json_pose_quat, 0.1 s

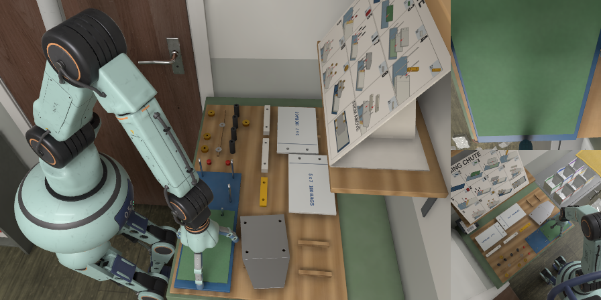R 330 -163 33, 2 0 -100, 86 -51 2, 142, tips 0 -86 145, 74 42 145, -74 43 145. Base. Camera 482 -574 932, -12 64 -76, 99 11 -6
{"arm": {"position": [0.330, -0.163, 0.033], "rotation": [0.006, 0.868, 0.497, 0.010], "gripper": 0.142, "thumb": [0.000, -0.086, 0.145], "index": [0.074, 0.042, 0.145], "middle": [-0.074, 0.043, 0.145]}, "base": [0.000, 0.000, 0.000]}

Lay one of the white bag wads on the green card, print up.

{"arm": {"position": [0.330, -0.163, 0.035]}}
